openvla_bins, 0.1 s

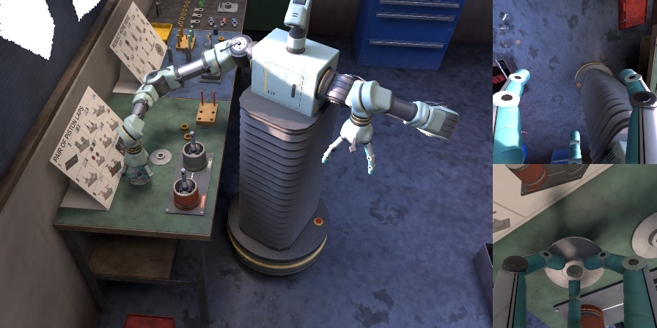R -422 47 1774, -2 68 73, 89 -32 32, 30, tips 0 -23 131, 20 11 131, -20 11 131. L 326 -25 1401, -2 68 73, -98 14 -15, 142, tips 0 82 147, 71 -41 147, -71 -41 147. Base. Camera 1390, 2 -68 -73

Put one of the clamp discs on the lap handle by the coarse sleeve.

134 116 112 128 123 123 27 128 128 128 128 128 128 128 128 128 128 128 128 128 128 128 255 128 128 128 128 128 128 128 128 128 128 128 128
